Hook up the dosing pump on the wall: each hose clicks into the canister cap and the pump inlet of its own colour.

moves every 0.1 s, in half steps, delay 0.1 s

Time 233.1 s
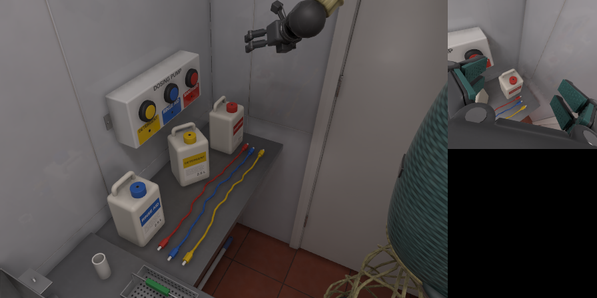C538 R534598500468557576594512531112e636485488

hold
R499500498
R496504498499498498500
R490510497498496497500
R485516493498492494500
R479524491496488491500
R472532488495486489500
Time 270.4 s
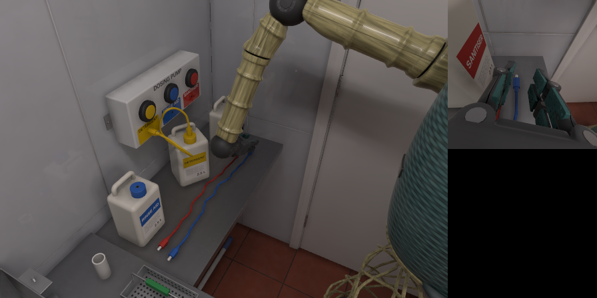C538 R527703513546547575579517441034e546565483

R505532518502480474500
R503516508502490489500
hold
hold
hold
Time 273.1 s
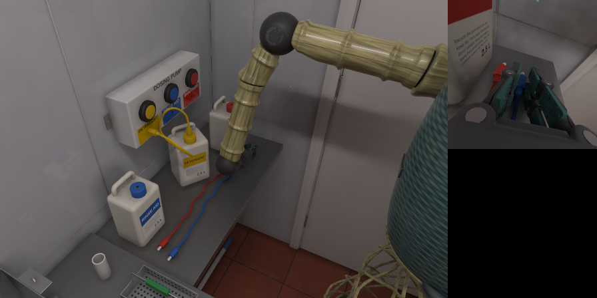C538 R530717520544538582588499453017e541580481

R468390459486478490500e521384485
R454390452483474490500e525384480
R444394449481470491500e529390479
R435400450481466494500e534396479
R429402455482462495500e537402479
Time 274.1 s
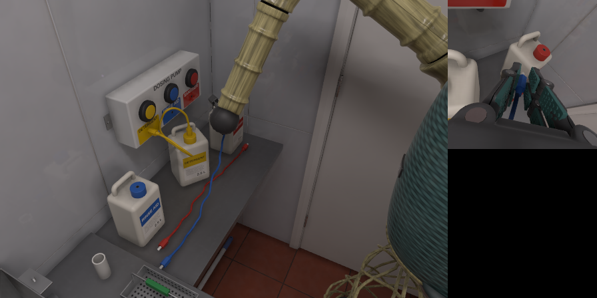C538 R499664499493555583597486518017e558527471

R419446486512432511500e525462490
R428460487515432511500e520476501
R439472487517438510500e515490514
R454486483515448507500e509504523
R470498485512460506500e504508524
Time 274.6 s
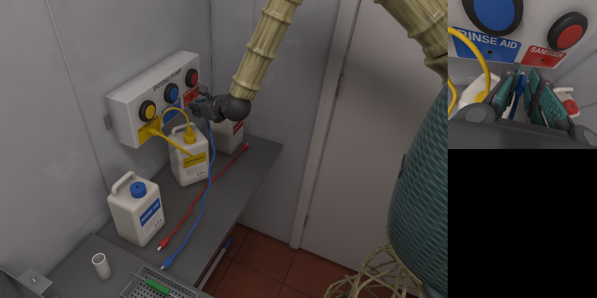C538 R478650494442544569571487569017e564518469

R484502492506476505500
hold
hold
hold
hold
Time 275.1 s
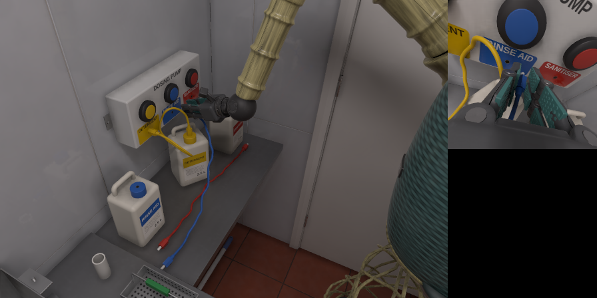C538 R474650492428538558557485581017e564519473

hold
hold
R500500500
hold
hold
R490498497499492498500
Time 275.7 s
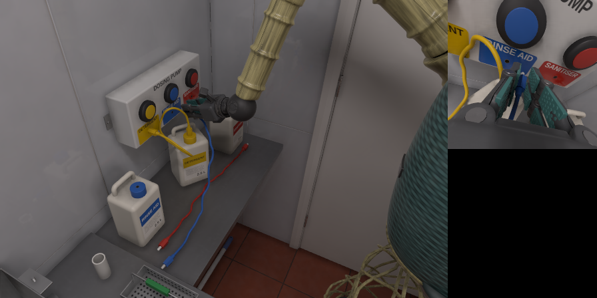C538 R474650492428538558557485581017e564519473

R480496492499486498500
R477498484500484500500
R479498478500482500500
R481498479500484500500
R484498484500488500500
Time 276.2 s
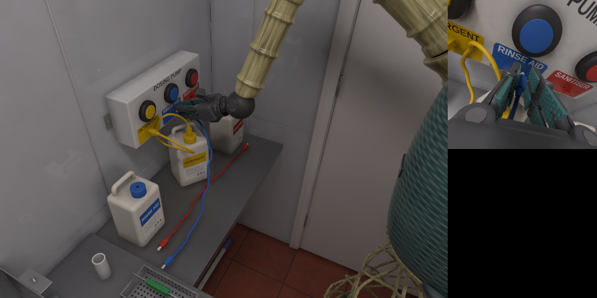C538 R469650489422539549546484587017e565519475

R488498489
R495498493498498501500
hold
R498500497
hold
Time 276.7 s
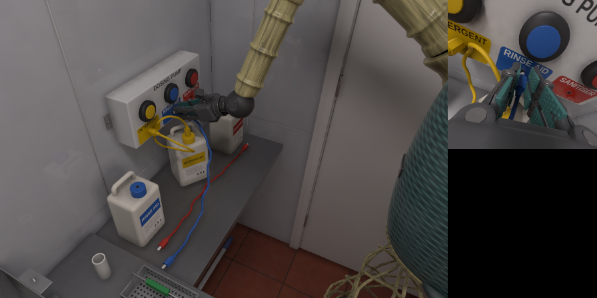C538 R467650488420539546543484589017e565520476

hold
hold
hold
R498498494
R496498491500500503500
R493498493
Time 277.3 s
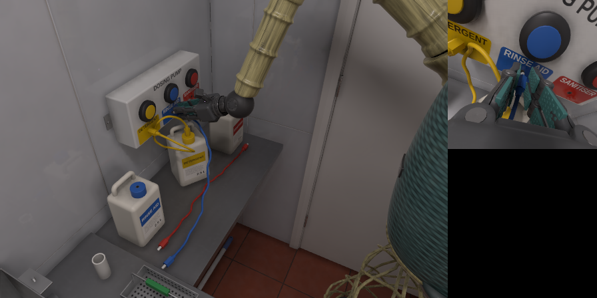C538 R467650488420538546543484589017e565520476

R489500498
R485498503
R482498505
R474498508500500503500
R468500513502500506500
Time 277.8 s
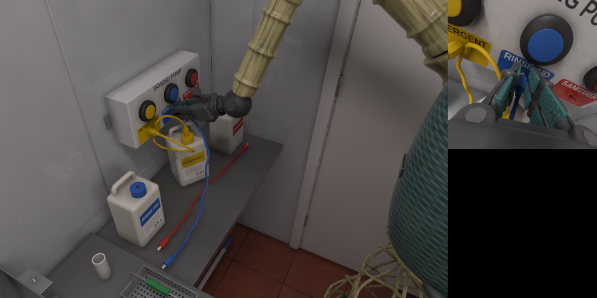C538 R465650488420539545543484589017e565520475

R466500514503498508500
R464498515503498508500
hold
R468498513
R481498504502500506500
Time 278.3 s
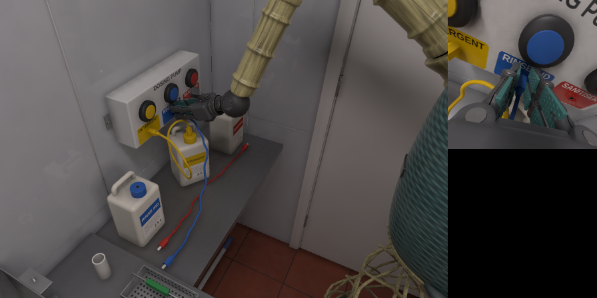C538 R464650489420538546543484589017e564521476

R495498496500500503500
R498498494498500501500
hold
hold
hold
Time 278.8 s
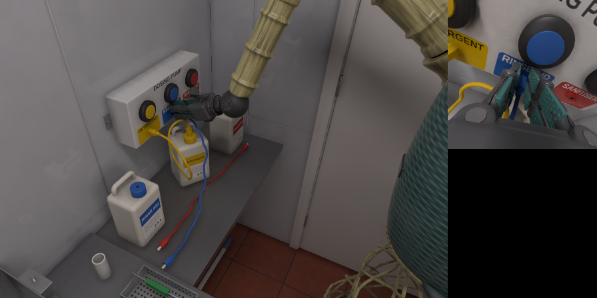C538 R464650489420538546544484589017e564521475

R490498500502498503500
R482498503502496506500e496516515
R477498506503496508500e495520518
R474498508505496511500e495524521
R471498511503494508500e503526539
R468496513501494504500e515522553
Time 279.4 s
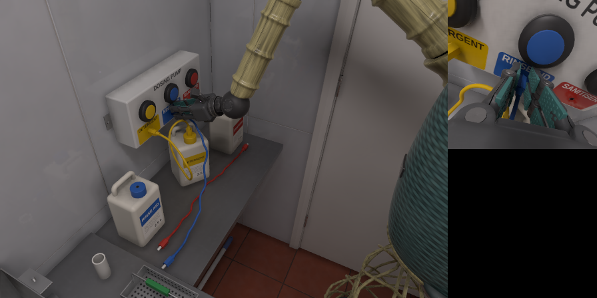C538 R464650489419536546543484589017e564523477

R468496513498498501500e510516535
R468498510500502503500
R470498509505504507500
R470500509505504511500
R471498511504498512500
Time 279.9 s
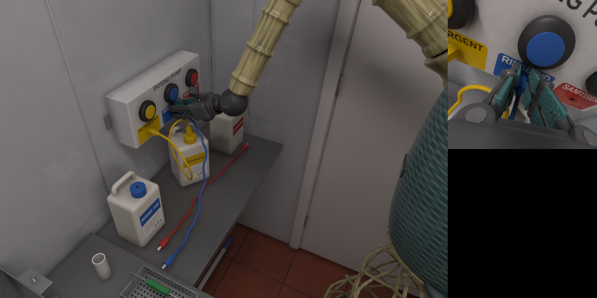C538 R463650489421539546544484588017e566523481

R472498510503494508500
R486498505500496503500
R499498496499498498500
R503500493
hold
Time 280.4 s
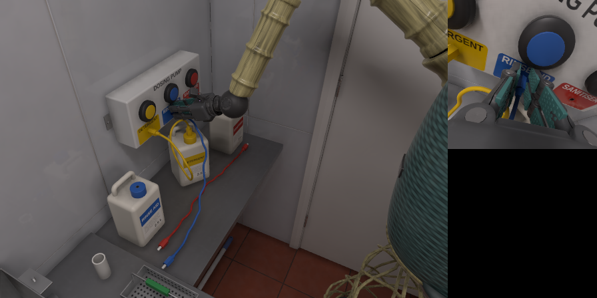C538 R463650489420538546544484588017e566523481

hold
R501500494500498500517
hold
hold
hold
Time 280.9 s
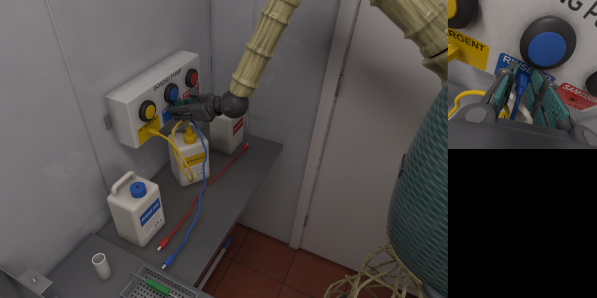C538 R463650489420538546543484589035e566523481

R511498495
R529494482
R556484468496510501500
R577472456490528502500e516460471
R588466448483546504500e513456459
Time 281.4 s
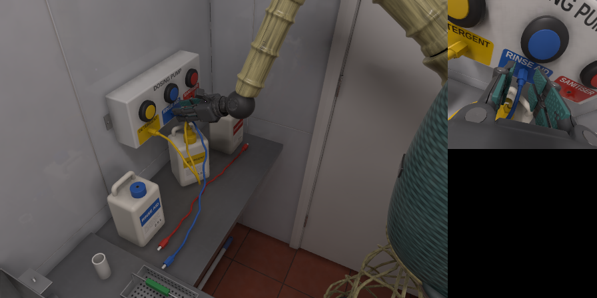C538 R470648485421538547545485588034e568520480

R593472442479558505500e505462452
R587482443475564506500e499474457
R576490449473566507500e494488470
R565496454472568510500e490502485
R557502455472566510500e489510498
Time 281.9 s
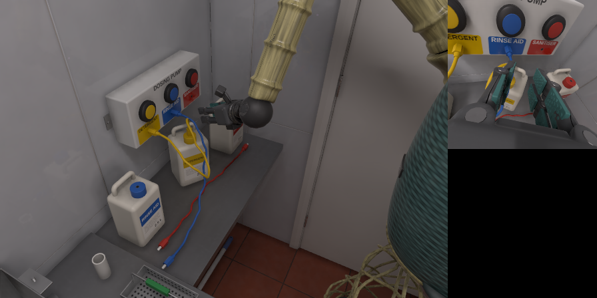C538 R493642471449547572583504556034e569512470

R551508457471566511500e489516505
R545510456472566512500e490520514
R539512458472566512500e491524521
R533516460470564514500e492526527
R528520460472564515500e494526533
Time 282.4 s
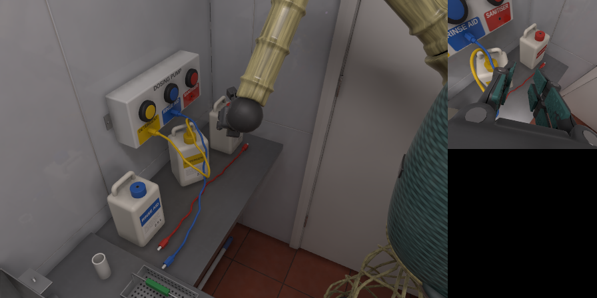C538 R507644459489564576598521496034e567516472

R527520459472564515500e496528537
R522522458472566515500e500530542
R518524460470566516500e504530544
R514528461470564514500e506532547
R508528460470564514500e507534549
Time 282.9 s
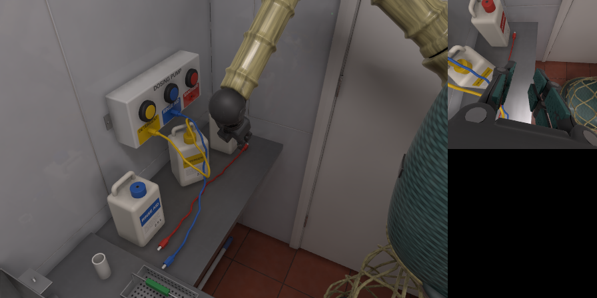C538 R513649448518582554574526437034e566523482

R504530458472566512500e508536550
R501530460472566512500e511536551
R498532460472566512500e512538552
R496534459471566511500e514538551
R490536458471566508500e512546552
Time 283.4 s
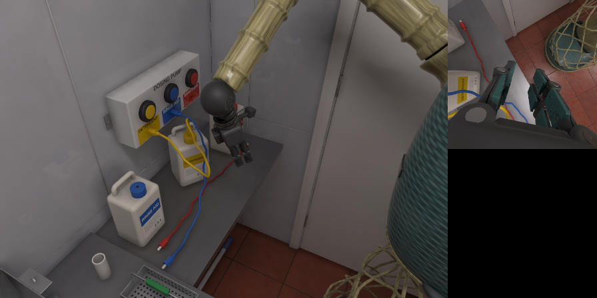C538 R515657437529594517522511403034e568532494

R486536459473566507500e513546550
R481536459472568505500e513546547
R478538459472568505500e512548545
R473540458472566502500e510550542
R468540459471566501500e506554537
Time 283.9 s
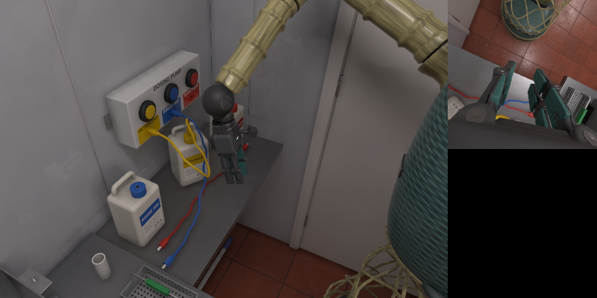C538 R511667426522595478462487408034e571543506

R464542459470566499500e504558534
R461544462470566496500e498562528
R455544461471566494500
R450546460470566492500
R445550460469566490500
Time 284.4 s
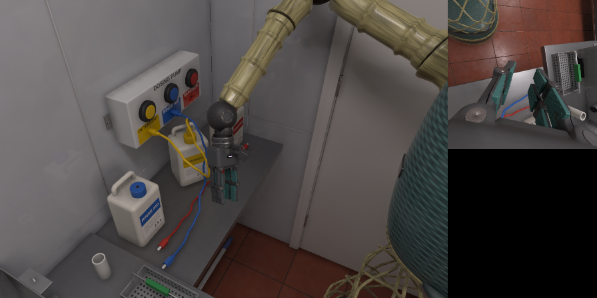C538 R501679415501585447418471451034e570558513

R441552461468564489500
R435552463468564486500
R427556463467564484500
R419560464467562484500
R413566466467560481500
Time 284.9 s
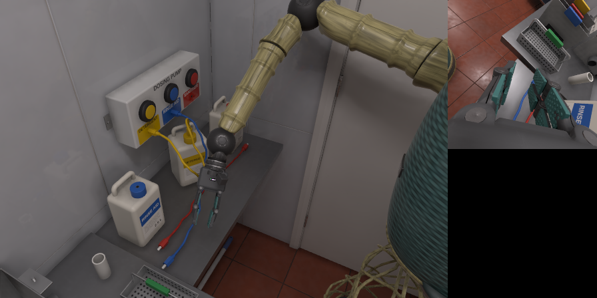C538 R485692404475569432403478513034e564579513

R416564474470552482500
R429558482476540487500
R453542492485526493500
R479520498493512497500
hold
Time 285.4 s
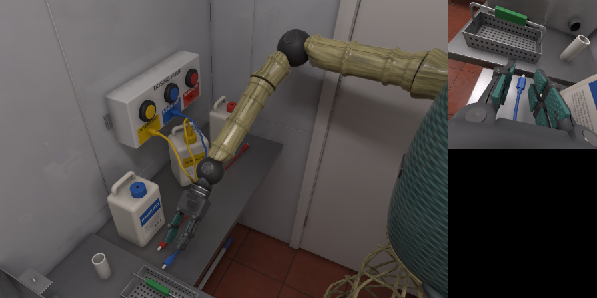C538 R466707398457558431415500553034e559605509

hold
hold
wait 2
R499498498
hold
hold
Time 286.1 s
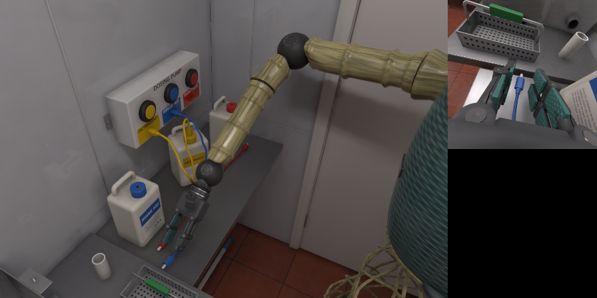C538 R465708398456558431416500554034e559606509

hold
R491526491500502500500
R482552485
R483560483
R486548488
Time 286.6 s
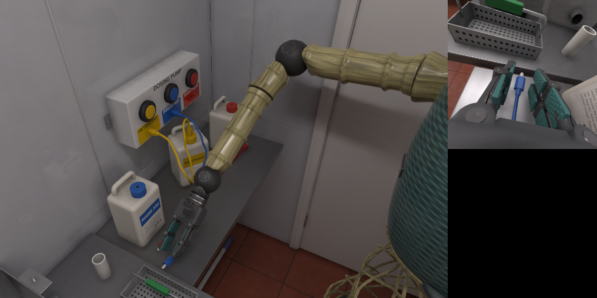C538 R463715396455558432416500555034e558611506

R494526492
hold
hold
R502502499500502500466
hold
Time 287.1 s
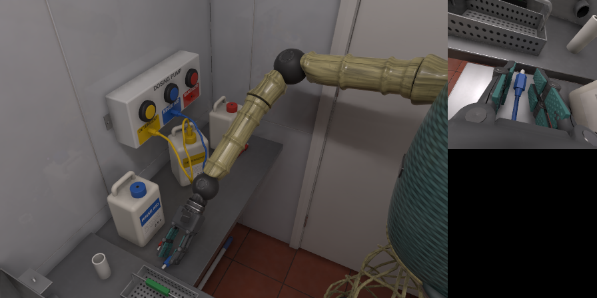C538 R462720395455558432417500555034e557617504

R500502497500500500500
R497502500
hold
hold
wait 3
R500464497500498503500
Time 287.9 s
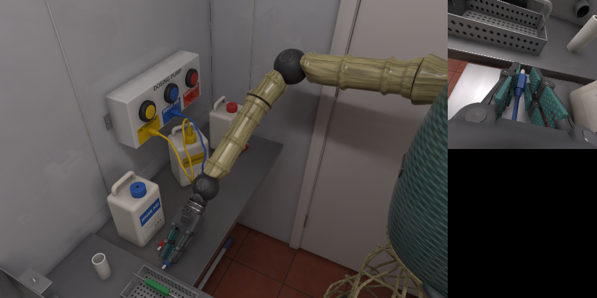C538 R462720394455557432417500555019e557618504

R501424494500496507500
R505392489500492510500
R510380483499488513500
R512374479498484518500e520446528
R513374476499480523500
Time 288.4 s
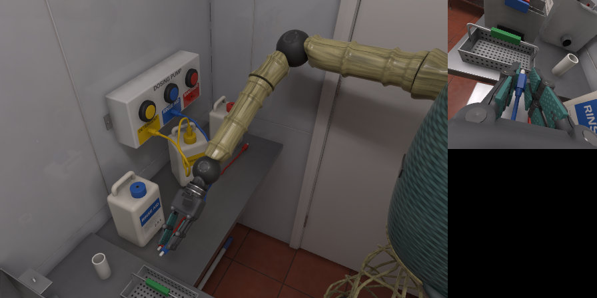C538 R463696392455553429414493550019e558604508

R514376478500474527500
R512376479501468533500
R510380483503462539500
R508388490508456543500
R503402498514452544500
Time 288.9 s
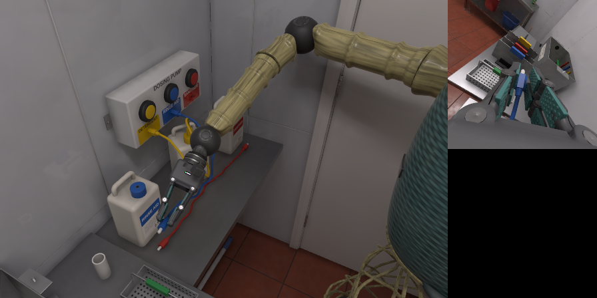C538 R467663386462542418409465523019e565596515

R497418507518452543500
R494434512524452542500
R489446520530454540500e490502492
R487458524535454536500e484490484
R483470532537456532500e478456476
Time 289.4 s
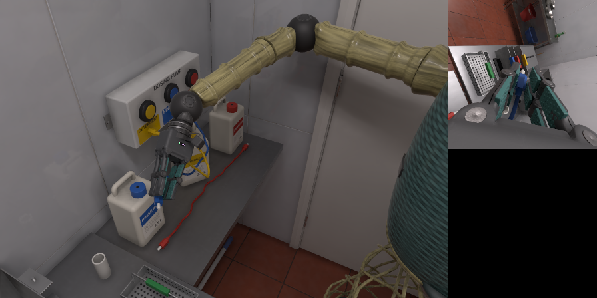C538 R466643389483550415430433474019e566594516

R481476535542458532500e476428470
R478486538546462531500e476424466
R475494544551466530500e476424463
R471500550553470531500
R466512553555476532500
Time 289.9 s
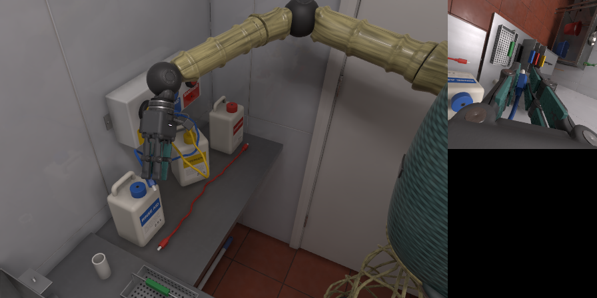C538 R460639400492577437468438428019e560579509

R465518554556482534500e491414463
R464526553556492534500e495416462
R464532550553500536500
R468536542547506535500
R474538533539512534500e490422441
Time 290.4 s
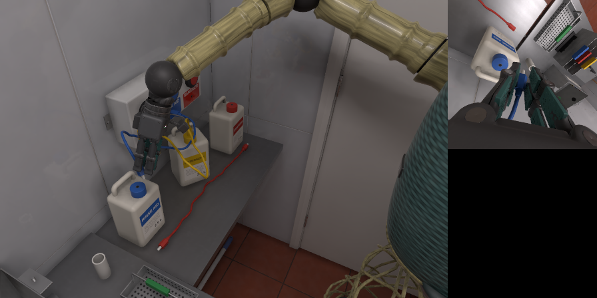C538 R450646415470593478491474404019e558558499

R478542525534516530500e483436431
R481544518528518526500e476450424
R485542510523518523500e473468431
R491536504517514517500
R496522501510508510500
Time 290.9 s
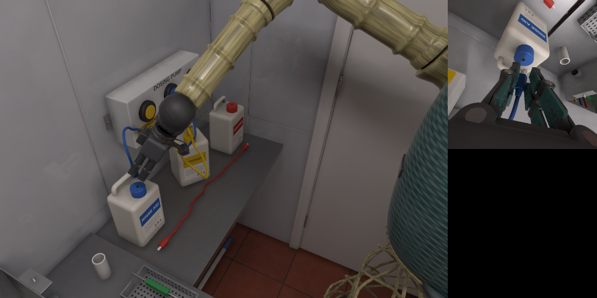C538 R444656420447584509481498402019e553543482

hold
hold
hold
hold
hold
R502520499501500502500
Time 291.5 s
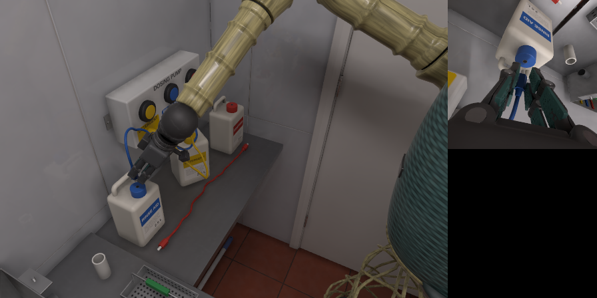C538 R444658420445582512479500402019e551543478

R502538499
R502530499
hold
hold
R502498499
